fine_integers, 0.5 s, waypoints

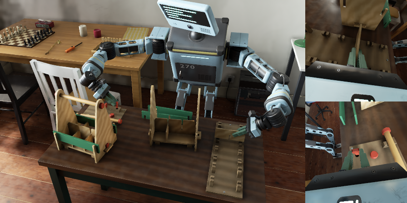R 504 -412 66, 0 73 -68, 100 0 -1, 21. L 635 282 77, 1 -79 -61, -100 -1 -1, 6. Base. Camera 1784 205 1010, -79 -24 -56, -27 96 -2
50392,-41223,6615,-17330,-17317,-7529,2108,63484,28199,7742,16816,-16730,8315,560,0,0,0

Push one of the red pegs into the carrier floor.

57002,-30596,9126,-17026,-17474,-7534,0,57282,26782,20113,19586,-14392,9616,0,1,-13,2
